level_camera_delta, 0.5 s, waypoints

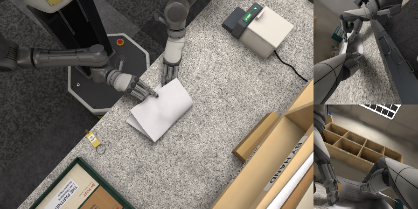R -14 881 240, 85 29 -44, 19 -95 -26, 0, tips 17 40 136, 18 54 135, 7 48 68, -12 47 60. L 73 959 386, 30 95 -5, 33 -5 94, 39, tips 30 -105 101, 29 -155 105, 5 -165 110, -19 -156 105. Camera 953, -1 97 23, 100 1 0

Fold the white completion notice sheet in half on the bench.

R517499510500519500500t502518494i502486495m500499500r500499500 L501502501502500499499t500500499i503503503m500500499r500500500
